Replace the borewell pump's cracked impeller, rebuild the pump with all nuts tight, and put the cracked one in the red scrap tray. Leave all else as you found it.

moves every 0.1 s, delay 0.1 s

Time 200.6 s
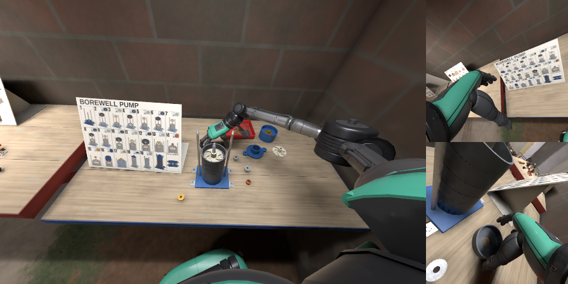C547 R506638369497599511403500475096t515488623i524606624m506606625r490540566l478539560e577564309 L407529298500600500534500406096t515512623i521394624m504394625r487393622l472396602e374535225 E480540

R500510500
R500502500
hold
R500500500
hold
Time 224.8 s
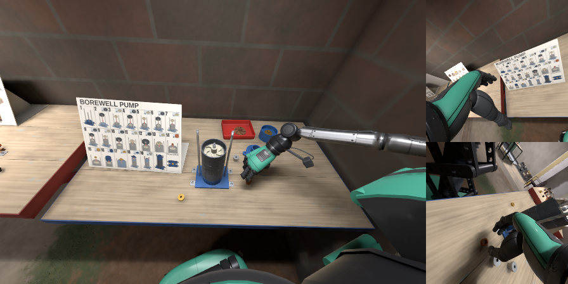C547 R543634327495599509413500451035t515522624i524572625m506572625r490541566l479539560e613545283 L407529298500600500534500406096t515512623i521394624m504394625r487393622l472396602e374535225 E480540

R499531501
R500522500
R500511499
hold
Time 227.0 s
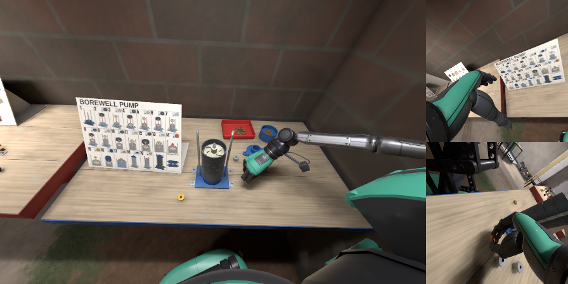C547 R543630327495599510412500452014t516531624i523560625m506561626r490541559l479540554e614543281 L407529298500600500534500406096t515512623i521394624m504394625r487393622l472396602e374535225 E480540

R497436500t500514496i499495498m500491496
R496435501t500515495i499494498r500501498l500501499
R494436501499501500500i499495499m499491496l500501499
R491439501499512499500r499501499
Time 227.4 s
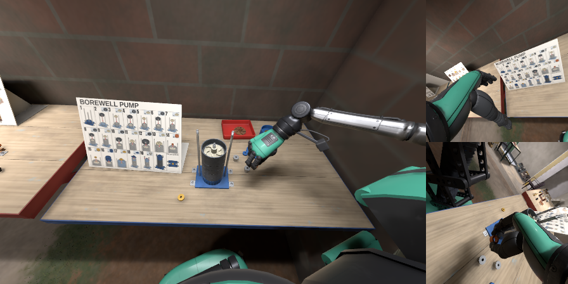C547 R542607327495599510412500452013t515531624i523560625m507561625r490542557l479541552e617539276 L407529298500600500534500406096t515512623i521394624m504394625r487393622l472396602e374535225 E480540

R489443501499525499500l500501499
R487449502500538500500e509494479
R484454502500547500500t500513496i499496498r500501500e507497481
R479460502500549500500t500515495i499495498
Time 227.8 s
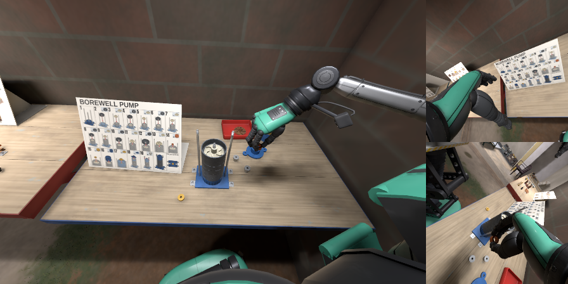C547 R538583328499599511402501482013t515532624i524560625m506561625r490543556l478542551e619536270 L407529298500600500534499406096t515512623i521394624m504394625r487393622l472396602e374535225 E480540

R475465503499548500500
R471476505499546500500
R466485507500544500500
R462492507500544500500
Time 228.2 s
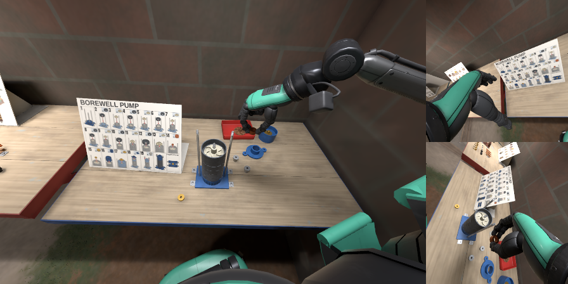C547 R526569330507599508417501555013t515532624i523560625m506561625r490543556l478542551e616536278 L407530298500600500534500406096t515512623i521394624m504394625r487393622l472396602e374536225 E480540

R459497508501547500500
R457502509501549500500e436501574
R458509508501550499500e425500568
R464517506500545499500e428497551
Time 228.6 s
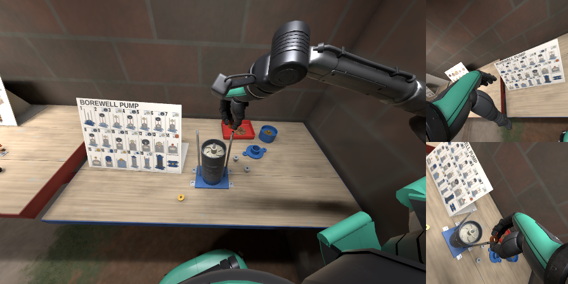C547 R511567333509600503461500592013t515532624i523560625m506561625r490543556l478542551e601536299 L407529298500600500534500406096t515512623i521394624m504394625r487393622l472396602e374535225 E480540

R479526503500527499500e457496525
R493531501500510499500
R501528499
R502523498t499512496i500497499
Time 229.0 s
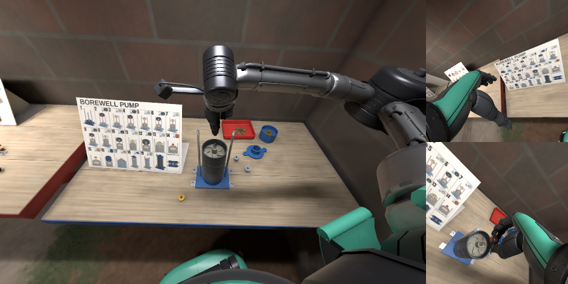C547 R502579334510599499502501600013t515532624i523560625m506561625r490543556l478542551e582538312 L407530299500600500534500406096t515512623i521394624m504394625r487393622l472396602e374536224 E480540

R501514500t499510497i500498499m500493497
R499508500
R499503500
hold
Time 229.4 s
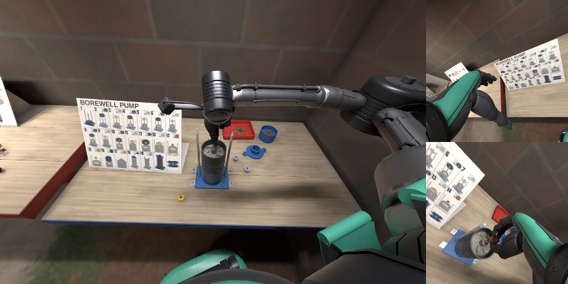C547 R502584334510599499502501600014t515531624i524560624m507561625r490543556l478542551e582539312 L407530298500600500534500406096t515512623i521394624m504394625r487393622l472396602e374536224 E480540

hold
R499502499500500497500
R497505499499500494500
R497507499499500495500
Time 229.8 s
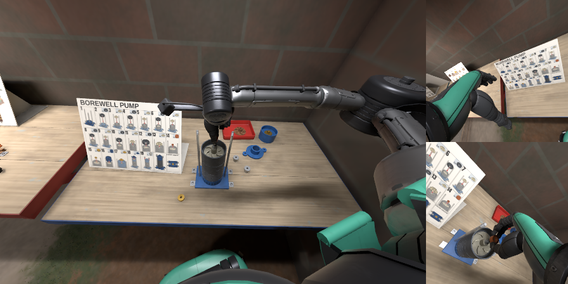C547 R501585334513599499501501600014t515531624i524560624m507561625r490543556l478542551e580540313 L407530299500600500534500406096t515512623i521394624m504394625r487393622l472396602e373536225 E480540

R499509499
R501513500
R501516500
R500513500
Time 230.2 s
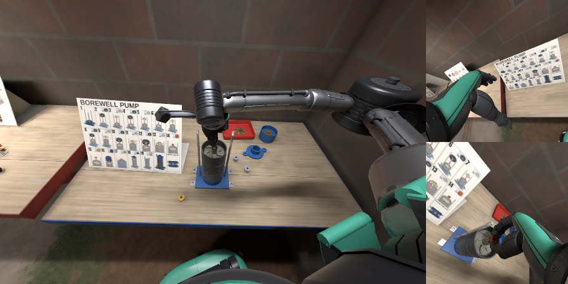C547 R501589334516599498502502600014t515531624i524560624m507561625r490543556l478542551e579542314 L407530299500600500534500406096t515512623i521394624m504394625r487393622l472396602e374536225 E480540

R500508499
hold
hold
hold
